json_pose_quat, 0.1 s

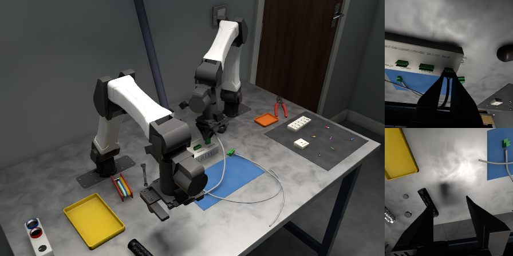R 398 -296 119, -4 0 -100, 3 100 0, 75. L 190 44 63, 24 3 -97, 0 100 3, 19. Camera 945 -646 790, -64 53 -56, 63 77 0
{"right": {"position": [0.398, -0.296, 0.119], "rotation": [0.019, -0.015, -1.000, -0.001], "gripper": 0.075}, "left": {"position": [0.190, 0.044, 0.063], "rotation": [0.119, 0.002, 0.993, 0.013], "gripper": 0.019}}

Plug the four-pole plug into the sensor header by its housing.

{"left": {"position": [0.189, 0.045, 0.063], "rotation": [0.118, 0.002, 0.993, 0.016], "gripper": 0.034}}
